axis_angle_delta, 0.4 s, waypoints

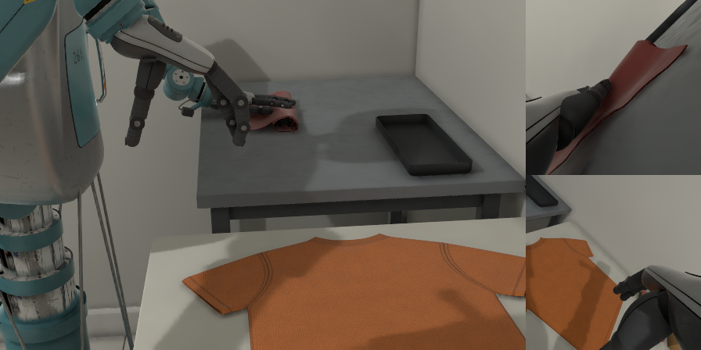R 332 -460 1073, 0 0 -100, 100 0 0, 96, tips 15 -12 123, 21 106 124, 4 106 125. L 459 389 778, 46 -1 -89, -89 3 -46, 31, tips 56 -104 74, 27 -145 95, 5 -155 100. Base. Camera 372 -1208 1330, 6 92 -38, 100 -7 -3

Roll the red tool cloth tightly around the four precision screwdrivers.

right position: 0.0 0.0 0.0
left position: 6.0 -0.2 0.0; rotation: 0.11 0.98 0.15 0.6; gripper: 2.9; thumb: -0.1 0.0 0.0; index: 0.0 0.2 0.3; middle: -0.1 0.2 0.2
